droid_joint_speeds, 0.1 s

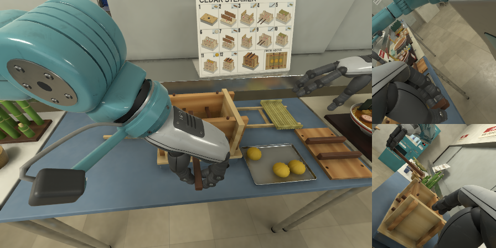R joints 109 76 -91 76 150 -84 -77, 483 -378 257, 8 40 -91, 18 90 41, 96, tips 15 -12 123, 24 101 126, 7 106 126. L joints 115 25 -79 129 100 -58 18, 297 -38 255, 0 -2 -100, 1 100 -2, 7, tips 15 -37 124, 24 -58 126, 7 -59 125. Torso joints 240. Base. Head -5 45. Camera 177 -8 497, 71 -7 -70, -9 -100 0

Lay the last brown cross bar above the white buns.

[0.00, 0.02, 0.00, 0.00, 0.01, -0.01, -0.02, 0.00, 0.000, 0.000, 0.000, 0.000, 0.000, 0.000, 0.000, 0.000, 0.000, -0.37, -0.03, -0.43, 0.23, -0.79, 0.22, 0.25, 1.00, 0.000, 0.000, 0.000, 0.000, 0.000, 0.000, 0.000, 0.000, 0.000, 0.000, 0.000, 0.000, 0.00, 0.00, 0.00]
